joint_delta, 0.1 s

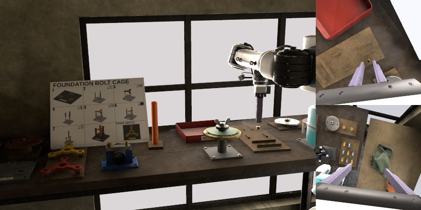R joints 6 122 5 95 124 -98 7, 347 -480 324, 0 0 -100, 0 -100 0, 128. L joints 93 1 -107 51 103 -79 -69, 571 20 59, 0 0 -100, 89 -46 0, 32. Torso joints 337. Base. Camera -718 797 471, 95 -22 -22, -23 -97 -3

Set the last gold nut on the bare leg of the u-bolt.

L498501500499499502499500 B500500500
